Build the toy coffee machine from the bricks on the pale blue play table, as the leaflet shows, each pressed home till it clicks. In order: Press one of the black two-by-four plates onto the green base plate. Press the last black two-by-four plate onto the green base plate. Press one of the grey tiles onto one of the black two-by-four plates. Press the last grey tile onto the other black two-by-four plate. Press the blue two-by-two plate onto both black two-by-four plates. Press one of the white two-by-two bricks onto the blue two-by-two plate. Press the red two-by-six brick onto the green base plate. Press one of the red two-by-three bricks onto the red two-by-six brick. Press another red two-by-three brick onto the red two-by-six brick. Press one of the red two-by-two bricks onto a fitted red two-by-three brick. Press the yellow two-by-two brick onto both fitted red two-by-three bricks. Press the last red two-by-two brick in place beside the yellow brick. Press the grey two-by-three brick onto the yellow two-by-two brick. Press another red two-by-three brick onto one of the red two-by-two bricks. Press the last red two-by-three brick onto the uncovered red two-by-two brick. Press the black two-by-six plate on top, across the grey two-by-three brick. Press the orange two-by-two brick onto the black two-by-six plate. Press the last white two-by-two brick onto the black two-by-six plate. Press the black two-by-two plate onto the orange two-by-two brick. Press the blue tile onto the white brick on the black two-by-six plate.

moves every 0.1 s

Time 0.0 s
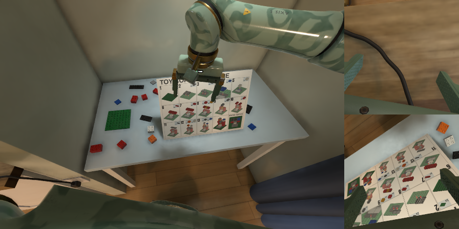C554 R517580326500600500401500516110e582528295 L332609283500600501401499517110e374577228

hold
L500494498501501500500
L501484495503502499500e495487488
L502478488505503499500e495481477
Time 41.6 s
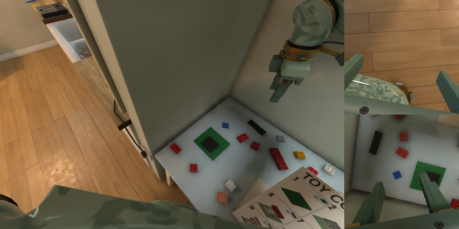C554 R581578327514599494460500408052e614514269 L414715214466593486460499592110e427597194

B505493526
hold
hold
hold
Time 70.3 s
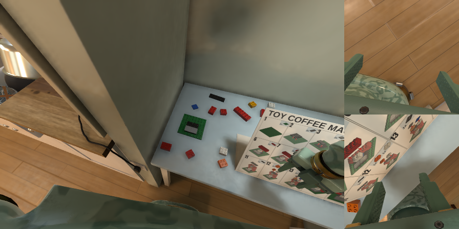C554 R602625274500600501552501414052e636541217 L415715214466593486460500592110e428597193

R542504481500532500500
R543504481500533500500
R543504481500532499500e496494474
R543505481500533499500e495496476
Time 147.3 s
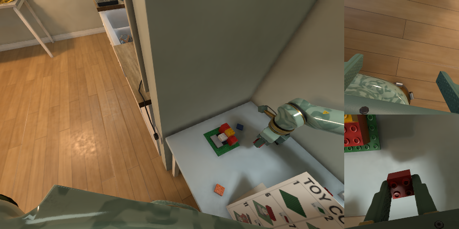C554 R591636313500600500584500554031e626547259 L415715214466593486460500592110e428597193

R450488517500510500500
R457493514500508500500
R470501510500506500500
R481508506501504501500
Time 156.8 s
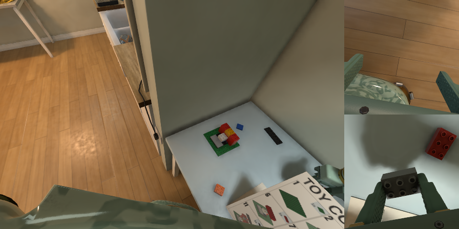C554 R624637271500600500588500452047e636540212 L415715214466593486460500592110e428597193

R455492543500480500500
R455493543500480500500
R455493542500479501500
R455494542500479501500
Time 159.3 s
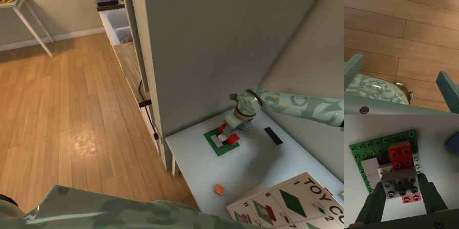C554 R566636326500600500591500542047e611553277 L415715214466593486460500592110e428597193

R500504499
R500505499
R500507499
R500509499
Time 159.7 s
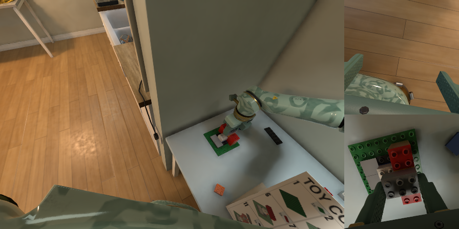C554 R566637326500600501591500542047e611553277 L415715215466593486460499592110e428597193

R500508499
R500508499
hold
hold
R500504499
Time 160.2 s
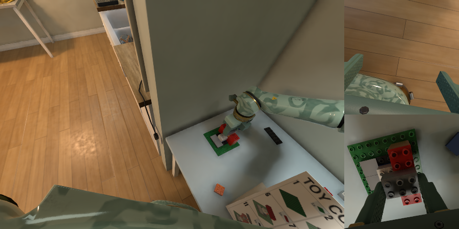C554 R566637327500600501591499542046e611553277 L415715215467593486460499592110e428597194

R500500499
hold
R500499499499500500510
R500499499499500500508
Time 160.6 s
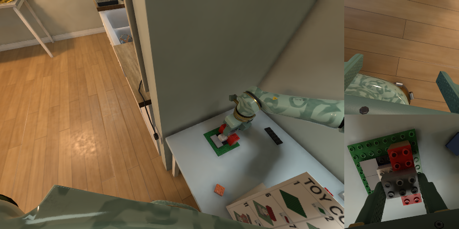C554 R566637326500600501591499542054e611553277 L415715214466593486460500592110e428597193

hold
hold
R500498500
R499488500
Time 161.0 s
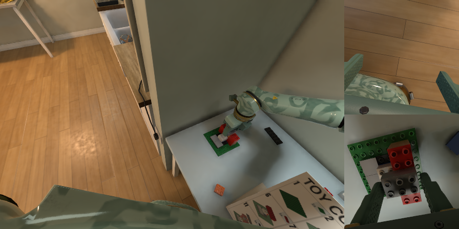C554 R566637326500600500591500542054e611553277 L415715214466593486460500592110e428597193

R501477499500500500513
R511474492
R523477483
R536485472500501500500
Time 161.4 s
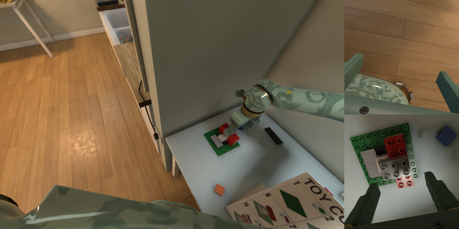C554 R571627323500600500591500542067e617547272 L415715214466593486460500592110e428597193

R545494466
R548501464500501500500
R548505463499501500500
R548508463499501500500
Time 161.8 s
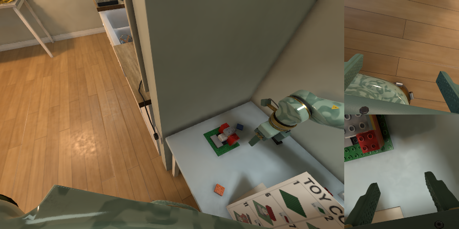C554 R590626308500600501591500540067e629544253 L415715214466593486460499592110e428597193

R549508463499501500500
R548509463499501500500
R548510463500502500500
R547510464
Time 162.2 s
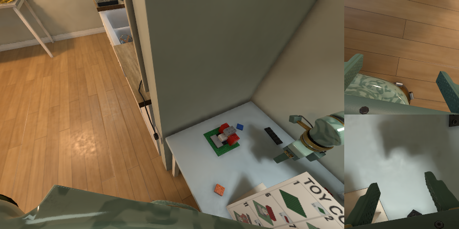C554 R610630293500600500592500539067e636543233 L415715214466593486460500592110e428597193

R547509464500501499500
R548510463499501499500
R547512464
R547514464500501500500
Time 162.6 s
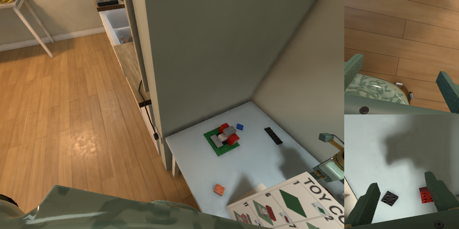C554 R630635277500600500593500538067e636541217 L415715214466593486460499592110e428597193

R546516465
R538518471500501500500
R527519479
R514519490500501499500
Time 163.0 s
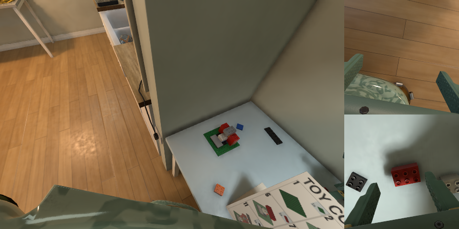C554 R646643265499600500593500537067e636541211 L414715214466593486460499592110e428597193

R505518497
R500512500
hold
hold
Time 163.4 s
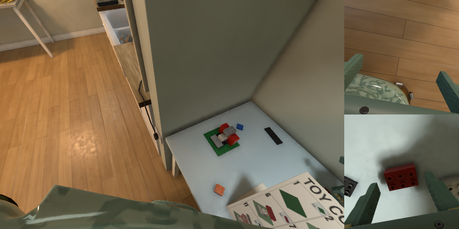C554 R647648264500600500593500536067e636542214 L414715214466593486460500592110e428597193

hold
R500506500
R500512500
R499512499
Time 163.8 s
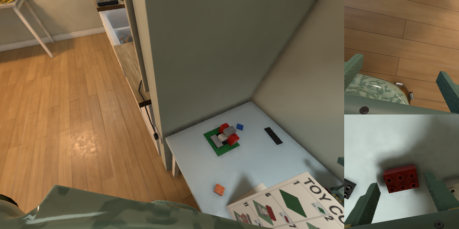C554 R647650264500600500593500536067e636543216 L415715214466593486460500592110e428597193

R499509500500499500500
R500506500
hold
hold
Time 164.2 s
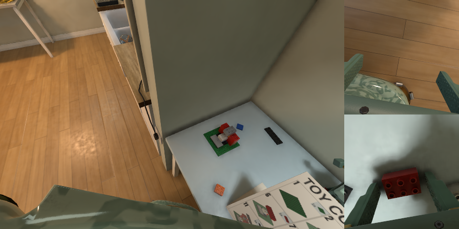C554 R647653264500600500593500537067e636544217 L415715214466593486460500592110e428597193

R500500500500500500492
hold
hold
R500499500500500500492
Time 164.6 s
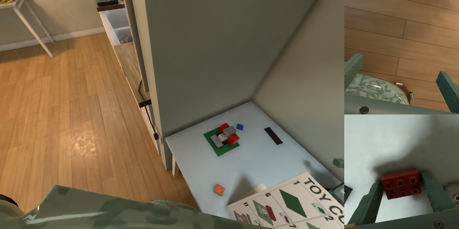C554 R647654264500600500593500537059e636544218 L415715214466593486460500592110e428597193

hold
R500499500500500500492
hold
R500500500500500500492
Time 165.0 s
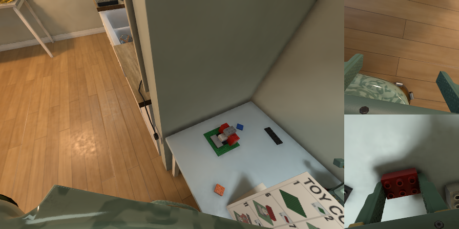C554 R647653264500600500593500537047e636544217 L415715214466593486460500592110e428597193

hold
hold
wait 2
R499494500
R498486501
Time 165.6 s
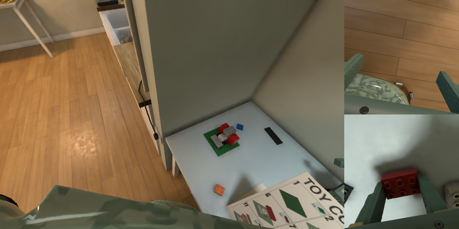C554 R647652264500600500593500537046e636544217 L414715214466593486460500592110e428597193

R490478507
R480473515
R468473526
R459477533
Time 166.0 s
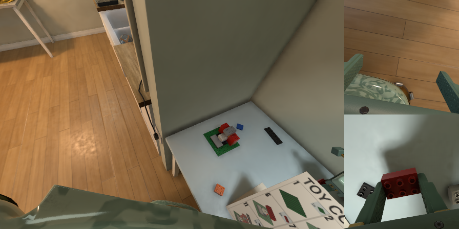C554 R637641272500600500593500537046e636541214 L415715215466593486460499592110e428597193

R454481537500499500500
R453485537
R452487538500498501500
R451488539
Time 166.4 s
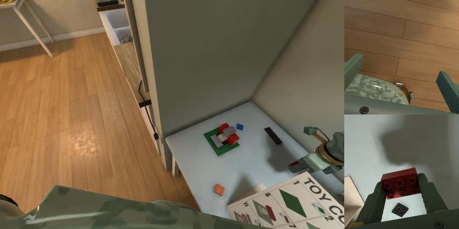C554 R617635288500600500592500538046e636544226 L415715214466593486460500592110e428597193

R452489538e494504543
R452489538500499500500
R452489539
R452490539500499500500
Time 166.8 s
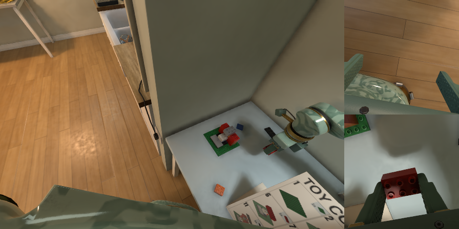C554 R597630304500600500592500539046e632546245 L415715214466593486460500592110e428597193

R452491539
R451492539501499500500
R452494539
R453496539500498500500
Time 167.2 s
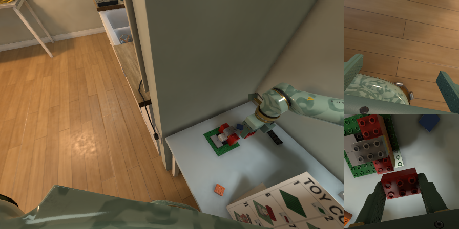C554 R577627321500600500591500541046e622549265 L415715214466593486460500592110e428597193

R458499535
R465501529
R474505521
R483507515
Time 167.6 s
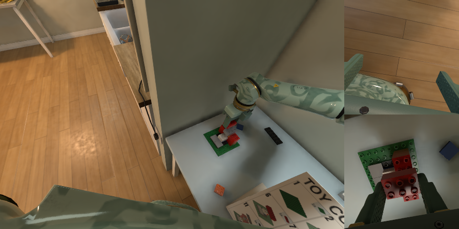C554 R563629332500600499591500542046e609551279 L415715214466593486460500592110e428597193

R492505507
hold
R500500500
hold
hold
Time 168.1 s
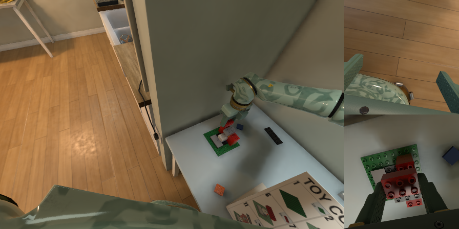C554 R562629333500600500591500542046e606552281 L415715214466593486460500592110e428597193

hold
R501502500500499500500
R501505501
R500508500
